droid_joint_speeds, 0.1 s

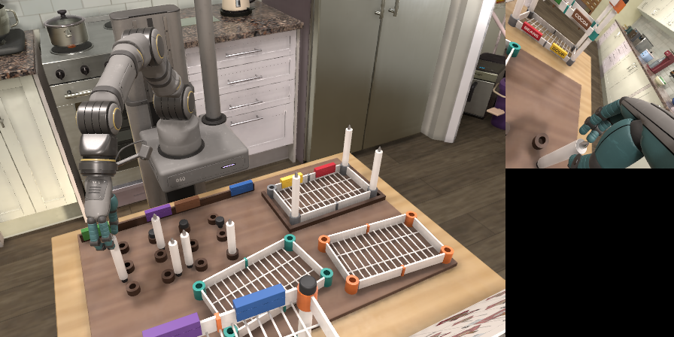R joints 35 28 8 73 -4 42 1, 563 -269 136, 0 0 -100, 88 -47 0, 25, tips 13 19 105, 20 57 106, 5 58 106. Torso joints 472. Base. Camera 1175 -249 663, -75 33 -57, 43 90 -3

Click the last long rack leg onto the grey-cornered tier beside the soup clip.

[0.00, 0.02, -0.01, 0.06, 0.00, -0.08, 0.00, 0.81, 0.000, 0.013, 0.000, 0.000, -0.017, 0.000, 0.000, -0.016, 0.000, 0.000, 0.000, 0.000, 0.00]
